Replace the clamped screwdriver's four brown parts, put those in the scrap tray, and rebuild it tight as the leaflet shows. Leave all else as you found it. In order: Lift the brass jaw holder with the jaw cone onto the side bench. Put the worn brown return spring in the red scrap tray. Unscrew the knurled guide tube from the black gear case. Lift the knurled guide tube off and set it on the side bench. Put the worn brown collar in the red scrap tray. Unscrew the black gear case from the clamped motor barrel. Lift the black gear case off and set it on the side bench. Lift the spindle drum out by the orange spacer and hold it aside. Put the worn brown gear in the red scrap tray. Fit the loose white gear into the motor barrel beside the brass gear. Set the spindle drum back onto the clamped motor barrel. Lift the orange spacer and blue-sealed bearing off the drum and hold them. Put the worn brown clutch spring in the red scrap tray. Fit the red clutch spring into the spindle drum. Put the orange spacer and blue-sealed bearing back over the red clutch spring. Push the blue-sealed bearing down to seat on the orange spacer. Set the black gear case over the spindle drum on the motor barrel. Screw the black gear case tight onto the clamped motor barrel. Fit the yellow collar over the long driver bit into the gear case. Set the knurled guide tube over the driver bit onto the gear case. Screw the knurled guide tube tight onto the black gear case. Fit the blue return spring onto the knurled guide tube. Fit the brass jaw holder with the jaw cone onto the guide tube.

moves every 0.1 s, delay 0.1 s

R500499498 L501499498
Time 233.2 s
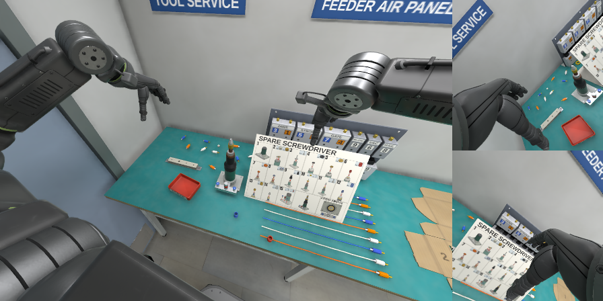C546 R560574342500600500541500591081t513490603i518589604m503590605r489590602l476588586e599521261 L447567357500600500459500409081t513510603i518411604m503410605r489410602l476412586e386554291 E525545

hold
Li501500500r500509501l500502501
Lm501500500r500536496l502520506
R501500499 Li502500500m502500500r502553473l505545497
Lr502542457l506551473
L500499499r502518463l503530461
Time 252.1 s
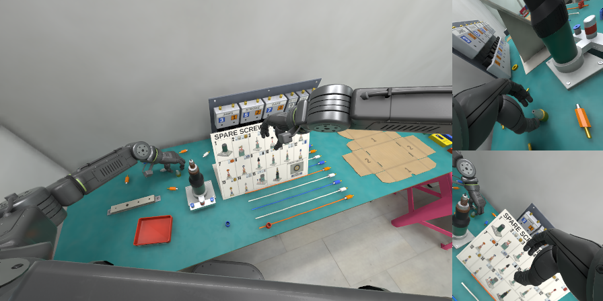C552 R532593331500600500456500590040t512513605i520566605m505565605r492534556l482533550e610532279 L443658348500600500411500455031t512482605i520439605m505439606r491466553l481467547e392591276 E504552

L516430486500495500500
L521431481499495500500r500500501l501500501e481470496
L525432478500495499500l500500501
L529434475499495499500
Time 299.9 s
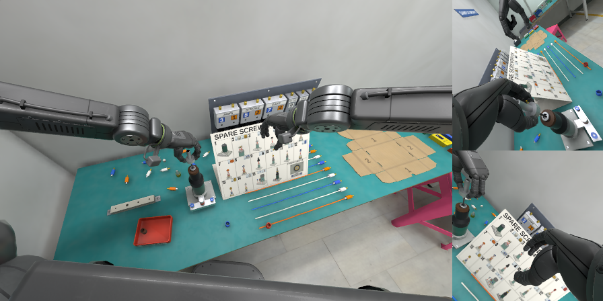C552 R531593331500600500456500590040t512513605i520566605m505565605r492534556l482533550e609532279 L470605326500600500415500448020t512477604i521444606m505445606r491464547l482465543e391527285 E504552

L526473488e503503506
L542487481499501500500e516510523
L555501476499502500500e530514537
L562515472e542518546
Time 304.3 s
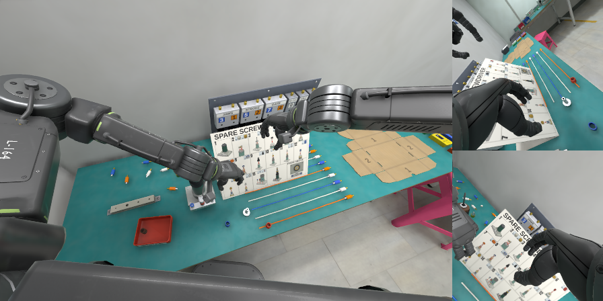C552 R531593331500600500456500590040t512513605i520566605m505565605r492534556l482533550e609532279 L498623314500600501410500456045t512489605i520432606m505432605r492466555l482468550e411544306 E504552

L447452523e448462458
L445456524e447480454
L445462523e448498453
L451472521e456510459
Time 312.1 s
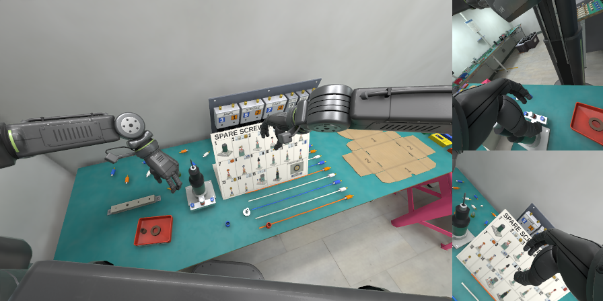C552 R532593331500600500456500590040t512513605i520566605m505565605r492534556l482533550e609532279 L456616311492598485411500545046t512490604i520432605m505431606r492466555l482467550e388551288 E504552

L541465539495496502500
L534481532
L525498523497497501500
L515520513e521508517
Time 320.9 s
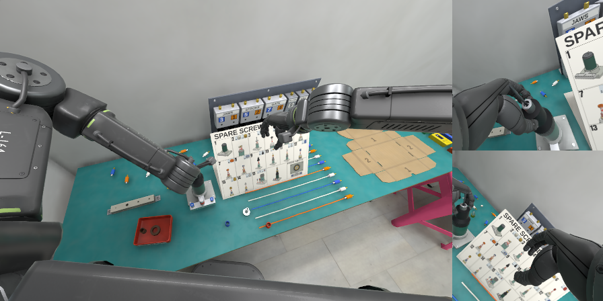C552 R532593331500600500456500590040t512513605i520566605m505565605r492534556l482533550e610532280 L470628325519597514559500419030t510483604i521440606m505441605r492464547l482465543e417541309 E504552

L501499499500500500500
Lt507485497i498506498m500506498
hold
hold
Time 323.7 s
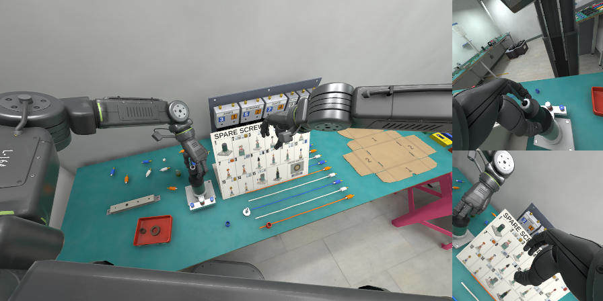C553 R531592331500600500456500590040t512513605i520566605m505565605r492534556l482533550e609532279 L471628326482597485436500576046t512490604i520431605m505431605r492466555l482467550e416553309 E504552

L501498496501582501500e598444521
L498497498501581502500e588450509
L496497498502581502500e571461501
L494498498501581502500e553470496
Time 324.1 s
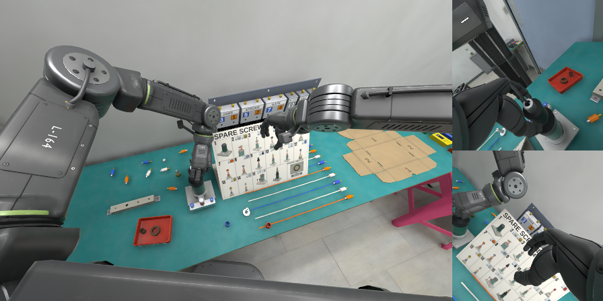C553 R531593331500600500456500590040t512513605i520566605m505565605r492534556l482533550e609531279 L471628325478597504517500599046t512490604i520431605m505431605r492466555l482467550e442538314 E504552

L494499498501581502500e539472493
L495499498501564502500
L496499499501541501500
hold
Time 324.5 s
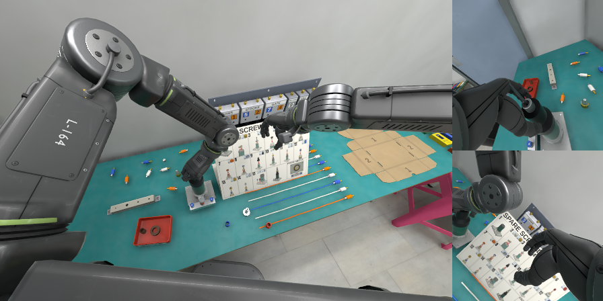C552 R531593331500600500456500590040t512513605i520566605m505565605r492534556l482533550e609532279 L471628325485597518576500565046t512490604i520431605m505431605r492466555l482467550e451532313 E504552

L498499500
hold
hold
L499499499501499500500t500499500i500501500
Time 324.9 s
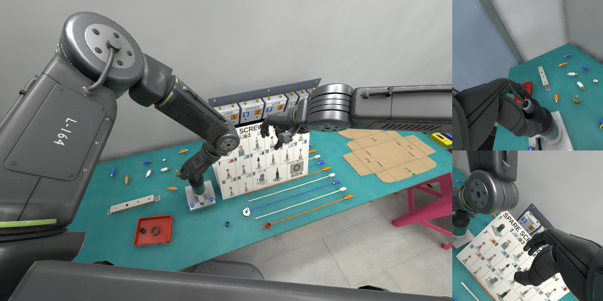C552 R531593331500600500456500590040t512513605i520566605m505565605r492534556l482533550e609532279 L471628325487597519582500557046t512490604i520431605m505431605r492466555l482467550e452530312 E504552

L498499499501498500500t500495500i500505500m500504500
L498500499500495500500
L499500499500492500500t500495500i500505500m500505500
L500500499500487500500t500496500i500505500m500504500
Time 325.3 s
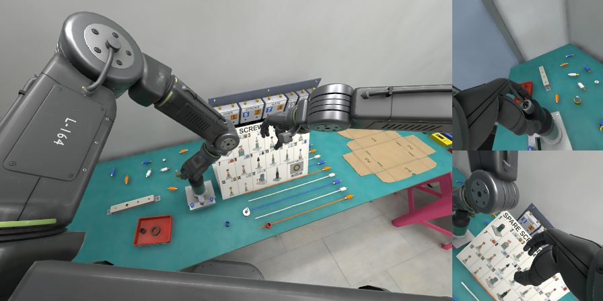C552 R531593331500600500456500590040t512513605i520566605m505565605r492534556l482533550e609532279 L470627325486597519580500560037t512485605i520436605m505435605r492466555l482467550e452530312 E504552

L500500500500480500500t500496500i500505500m500504500e497507502
L500500501500463500500t500496500i500499500m500504500
L500499501500444500500t501500500i500501500m500500501e482517505
L501499502500430500500t502494499i499503499m500502499
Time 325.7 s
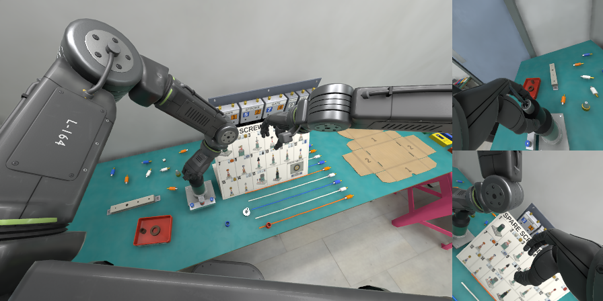C552 R531593331500600500456500590040t512513605i520566605m505565605r492534556l482533550e609532279 L470627326480597514555500583034t511483605i520437605m505438606r492466555l482467550e449533313 E504552

L500500502500423499500t503489498i499507499m500505498r500500497l500500498
L499499503499421499500t503486497i499507499m500506498l501500498e439529499
L498499503499420499500i499507499e427532493
L497499503499419500500t503486497i499508499m499506499r500500498l501500498e418537485
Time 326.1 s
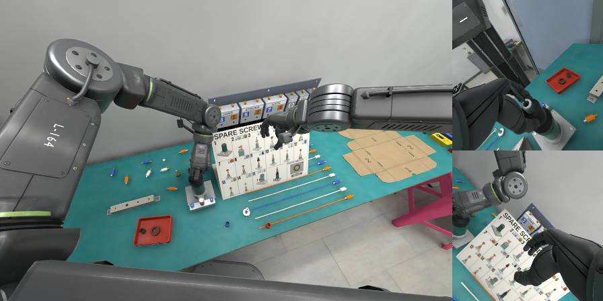C553 R531593331499600500456500590040t512513605i520566605m505565605r492534556l482533550e609532279 L471628325476597497486499599031t512482604i520438605m506439605r492466553l482467548e439538314 E504552

L496499502499419500500r500500498e413537474
L495499501499419500500r500500498l500500498e413534465
L495499501500419499500e421523458
L495499501500419499500r500500498l500500498e432508455
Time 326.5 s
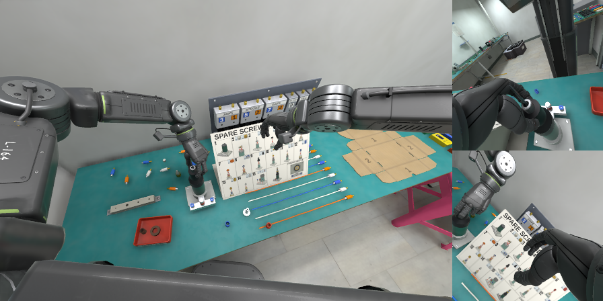C553 R531593331500600500456500590040t512513605i520566605m505565605r492534556l482533550e609531279 L471628326488597479410499544030t511482604i520439606m505439605r492466550l482467546e407551304 E504552

L495499500500420499500e443498456
L495499499500427499500e455493461
L496499499501435498500t503488498i499509498m500507498r499499498l500499499e468489469
L498499498501444498500e478491477
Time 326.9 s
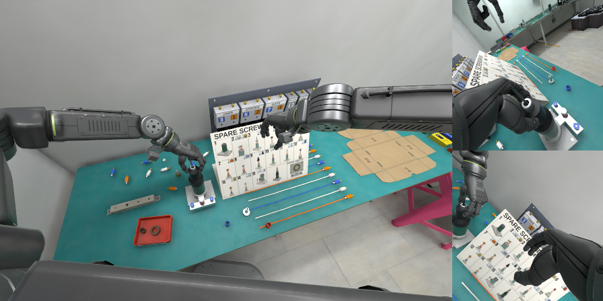C552 R531593331499600500456500590040t512513605i520566605m505565605r492534556l482533550e609532280 L469628327506597477407497464030t513481604i521437606m505438605r492466549l482467544e392550292 E504552

L500499496501452498500e480506479
Re498500501 L501499495500455498500e481523478
L500500495501448499500e483539477
L499500496502436500500e492546485
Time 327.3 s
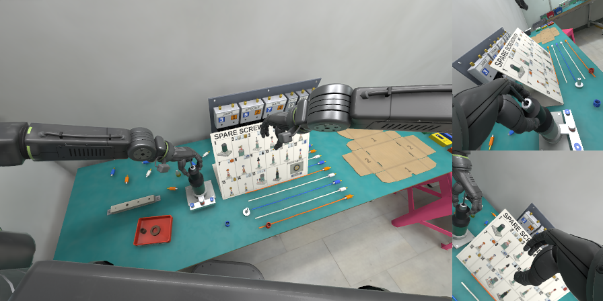C552 R531593331500600500456500590040t512513605i520566605m505565605r492534556l482533550e609532279 L470628326516597481432497427030t512481604i521438605m505439605r491465548l482466543e387551287 E504552

L499499497503426500500e506543501
L499498498504422499500e523536520
L500498498504434498500
L503498498503450498500e537499539
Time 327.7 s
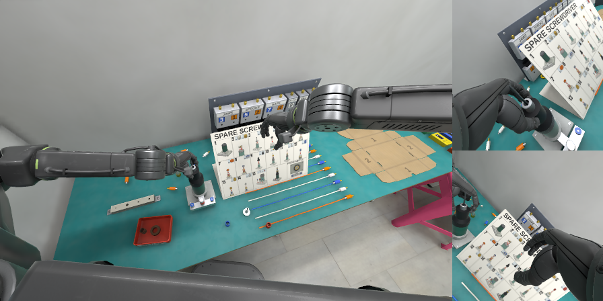C552 R531593331500600500456500590040t512513605i520566605m505565605r492534556l482533550e609531280 L470628326524597500509498400030t513482605i521438605m505439605r491465548l482466543e389565288 E504552

L504499498502464499500e547460550
Re499500501 L503498498501471501500e559432555
L501498499501473502500e567425550
L499498499501474503500t506487497r500499499l500499499e567436538
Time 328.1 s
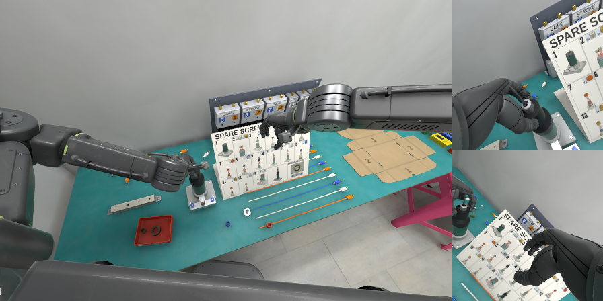C552 R532593331500600500456500590040t512513605i520566605m505565605r492534556l482533550e610531279 L471628325525597509541498409030t510482604i520439605m505439605r491465548l482466543e400557298 E504552

L499498500501480503500e551456524
hold
hold
L499499500501499501500
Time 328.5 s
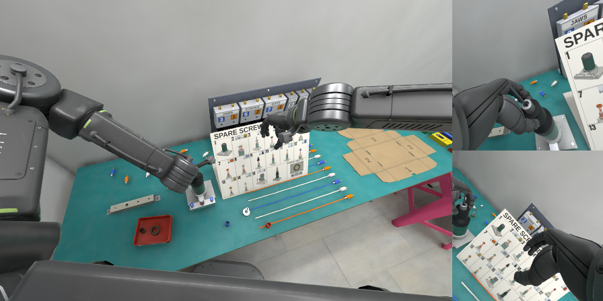C552 R531592331500600500456500590040t512513605i520566605m505565605r492534556l482533550e609531280 L470627325520597514559499420031t512483604i520439605m505440605r491464547l482465542e415540308 E504552

hold
Li498506499m500504499
Lt503488498i499505499m500503499
L501498500501503500500t501495500i500502500m500501500
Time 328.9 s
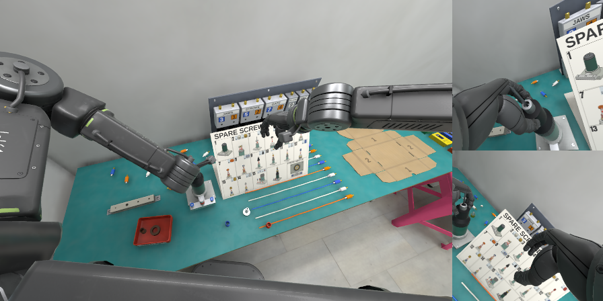C552 R531592331500600500456500590040t512513605i520566605m505565605r492534556l482533550e609531279 L470627325520597514560499420031t512483604i520440605m505440605r491464547l482465542e416540308 E504552

L500499500501506500500t500501500i501500500m500499500
L500499500500511500500t500501500i500499500m500499500
L500499500500518501500t500501500i500498500m500498500
L500499500500535501500t500502500i500497500m500497500e458509478
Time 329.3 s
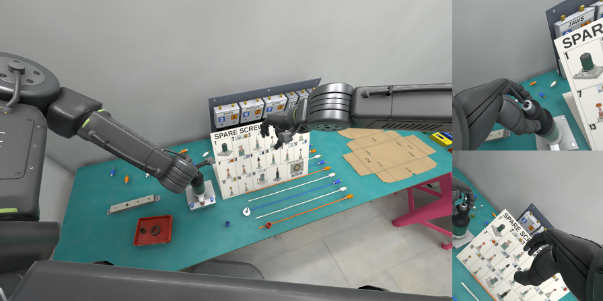C552 R531592331500600500456500590040t512513605i520566605m505565605r492534556l482533550e609531279 L470627326521597512552499415035t512486605i520438605m505439605r491464547l482465542e414539307 E504552

L500500501500554500500t500504500i500494500m500495500r500500501l500500501e431521459
L498500501500569500500t500505500i500494500m500494500r500500503l500501503e421528445
L496499502501577500500t501503500r500503504l501503503e433522445
L497498502502577499500r500501505l500501503e457507460
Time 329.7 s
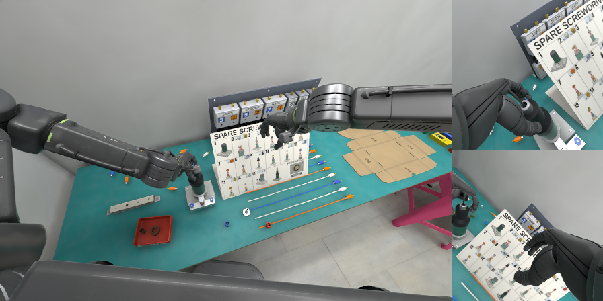C552 R532593331500600500456500590040t512513605i520566605m505565605r492534556l482533550e609531279 L470628325523597495492497400045t512490605i520432606m505433605r491465550l482466545e394546294 E504552

L501497501502573497500e490482487
L503495504503558496500r500500503l500500501e513467507
L503494506503542496500r500501502l501500501e518468513
L502495507503529497500m501500500r500500502e514485511
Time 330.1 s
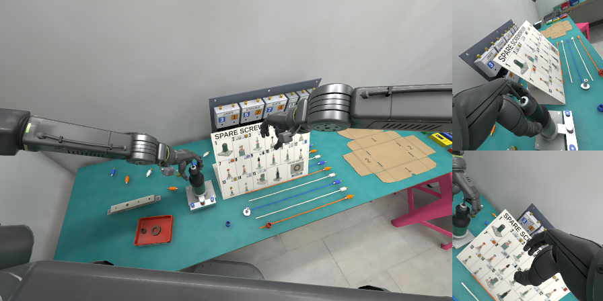C552 R532593331500600500456500590040t512513605i520566605m505565605r492534556l482533550e609531279 L470628325516597481430497429046t513490605i520431606m505432605r492466554l482467547e393540291 E504552

L501496504503524498500l500500501e502508503
L501498501502524499500r500500501l500500501e492527497
L501499499501536500500l500500501
L502499499500551500500l500500501
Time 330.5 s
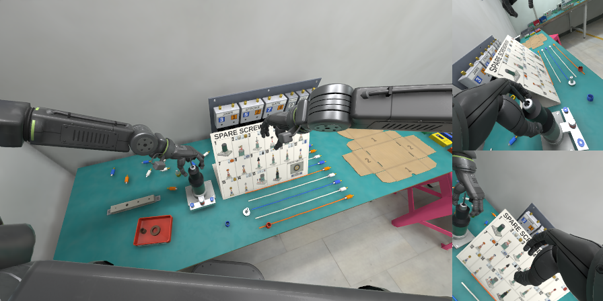C552 R532593331500600500456500590040t512513605i520566605m505565605r492534556l482533550e609531279 L470628327510597479413499451046t513490605i520431606m505432605r492466555l482467548e392544292 E504552

L503499499499565499500l500500501e522538522
L505498498499574498500
L506497497499579497500e551516539
L506497496499581498500l501500501e560508540
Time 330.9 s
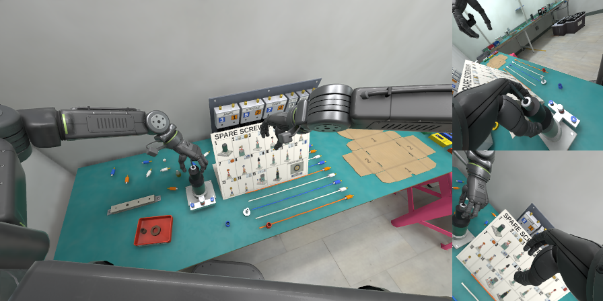C552 R532593331500600500456500590040t512513605i520566605m505565605r492534556l482533550e609531279 L470628327496597476401498511046t513490605i520431606m505432605r492466555l482467549e397553297 E504552

L505498495499581499500e571493541
L505498495500581500500e582471537
L503498496500582500500e594452531
L501498497501582501500e597444520
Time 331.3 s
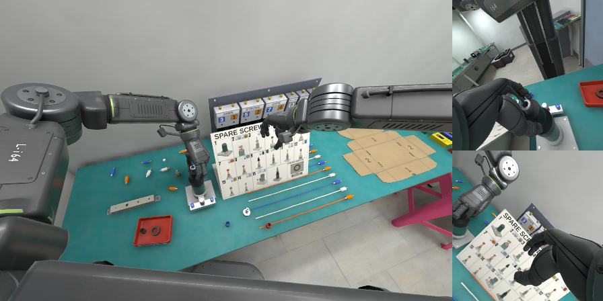C553 R531592331500600500456500590040t512513605i520566605m505565605r492534556l482533550e609531279 L471628325481597487444501583046t513490605i520431606m505432605r492466555l482467550e416553309 E504552

L498497498501581502500e588450509
L496497498502581502500e571461501
L494498497501581502500e553469496
Re501504501 L493499497501581502500e539473493
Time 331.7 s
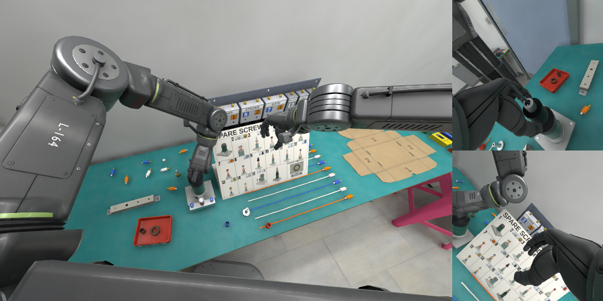C552 R531593331500600500456500590040t512513605i520566605m505565605r492534556l482533550e608531279 L471628325479597509538499593046t513490605i520431606m505432605r492466555l482467550e446535314 E504552

L494499498501564502500e525480494
L496499500501541501500e516486495
Le506494498
L498499500
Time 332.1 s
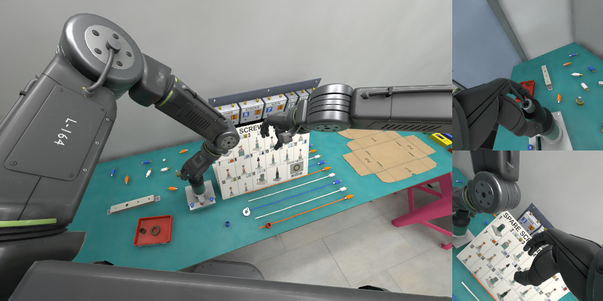C552 R531593331500600500456500590040t512513605i520566605m505565605r492534556l482533550e609532279 L471627325486597519580500560046t513490605i520431606m505432605r492466555l482467550e452530313 E504552

hold
hold
L499499499500499500500t500499500i500501500m500501500
L499500499500498500500t500495500i500505500m500505500
L499500499500495500500
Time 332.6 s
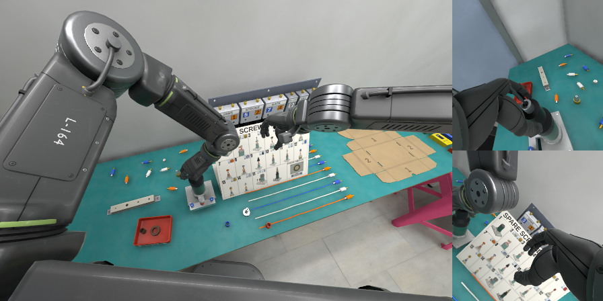C552 R531593331500600500456500590040t512513605i520566605m505565605r492534556l482533550e609532279 L471627325486597520582500557045t513490605i520432606m505432605r492466555l482467550e452530312 E504552

L499500499500492500500t500495500i500505500m500505500
L499500500500487500500t500496500i500506500m500505500
L500499500500480500500t500496500i500506500m500505500e496507502
L500499500501463500500t500496500i500501500m500499500
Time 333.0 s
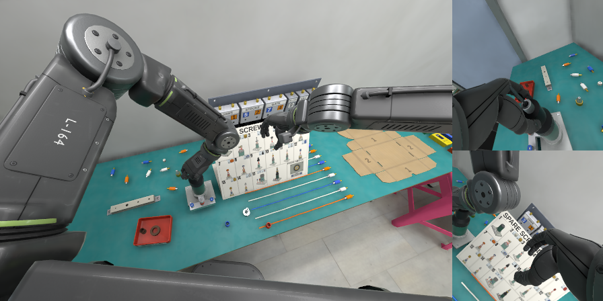C552 R531593331500600500456500590040t512513605i520566605m505565605r492534556l482533550e609532279 L470627325484597518576500565034t513485605i520438606m506438605r492466555l482467550e451531313 E504552

L501499501500444500500i499502499m500502499e482517505
L501500502500430500500t502491499i499505499m499505499r500500499l500500499
L500500503500423499500t502488497i499507498m499507498r500500497l500500498
L500499503500421499500t502487497i499508498e440528499
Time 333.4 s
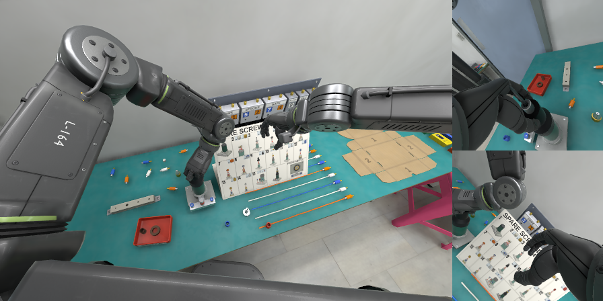C552 R531593331500600500456500590040t512513605i520566605m505565605r492534556l482533550e609532279 L471627325477597507528500596032t512483605i520439605m505438605r492466555l482467549e443537314 E504552

L499499503499420499500m500507498l500500498e428532493
L498499503499420500500r500500498l500500498e419537485
L497499502499419500500r500500498e415537475
L496499502499419500500r500500498l501499498e414534465
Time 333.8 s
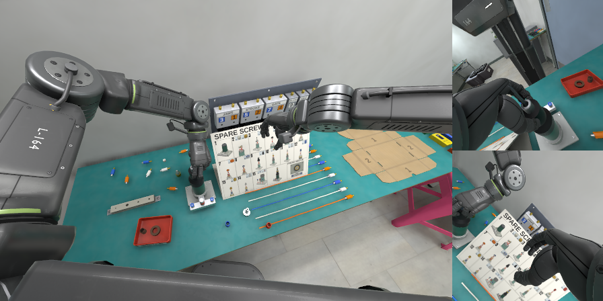C552 R532593331500600500456500590040t512513605i520566605m505565605r492534556l482533550e609532279 L471627326480597488446499584031t513483604i521439605m505439605r492467552l482467547e420546310 E504552

L495499502499419500500t502489498i498506499m500505499r500500498e422523458
L495498502500419499500t502488497m500506498r500500498l500500498e432507455
L495499501500420499500t502487497i499507499r500499498l500500498e443498456
L496499500500427499500t502488498i499508499e455494461
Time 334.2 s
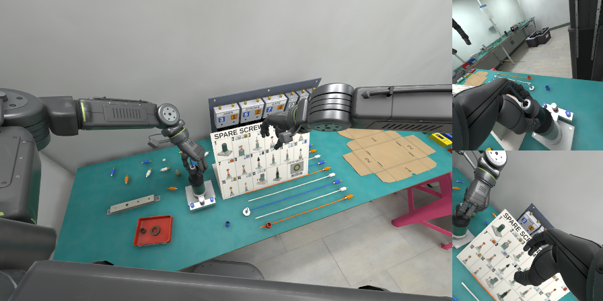C552 R531593331500600500456500590040t512513605i520566605m505565605r492534556l482533550e609532279 L470627326496597476401498512031t513482604i520438605m506438605r492467549l482466544e397551298 E504552

L496499500501435499500t501489498i499509498m499508498r500499499l500499499e468490469
L498499498501445498500e479488478
L499499497501452498500e482505480
L500499496500456498500t498489497r500499499
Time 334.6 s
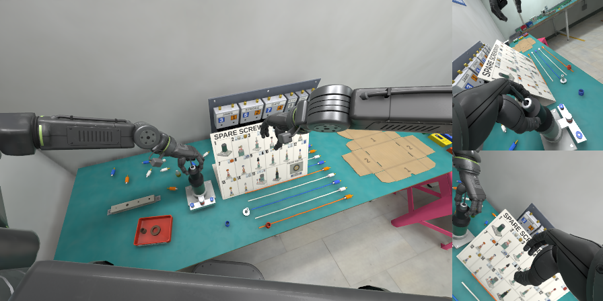C552 R531593332499600500456500590040t512513605i520566605m505565605r492534556l482533550e609532280 L469628327511597480417498445031t515482604i521438605m505439605r492465548l482465543e388549289 E504552

L499500496500448499500e483545475
L498499497501436500500e492546485
L497499498502425500500t503489498i498508499r499499499e506542501
L498498498504422500500e522533521
